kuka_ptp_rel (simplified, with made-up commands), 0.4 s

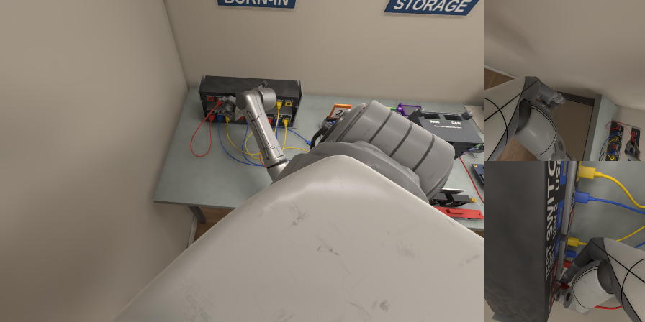R joints 6 10 25 106 34 -72 151, 616 -467 152, 98 19 -5, -5 2 -100, 0, tips 17 41 134, 18 61 135, 7 49 68, -11 47 60. L joints -34 56 -51 109 27 28 119, 206 228 51, 33 -93 16, -67 -11 74, 104, tips 9 10 133, 25 -112 135, 6 -113 135, -11 -113 131. Torso joints 911. Base. Head -47 59. Camera 98 -47 751, 36 -38 -85, -73 -69 0

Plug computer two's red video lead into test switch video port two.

R: GRIP(0.5)
